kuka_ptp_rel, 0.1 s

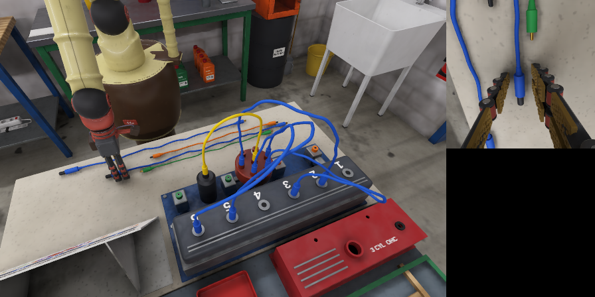R joints -12 -1 63 86 -10 31 88, 503 76 22, 4 -8 -100, 92 38 0, 36. Torso joints 255. Base. Camera 949 444 659, -65 -3 -76, -2 100 -2

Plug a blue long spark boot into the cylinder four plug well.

PTP_REL {A1 0.03, A2 0.12, A3 -0.11, A4 -0.09, A5 0.09, A6 0.23, A7 -0.12}
GRIP(22.7)
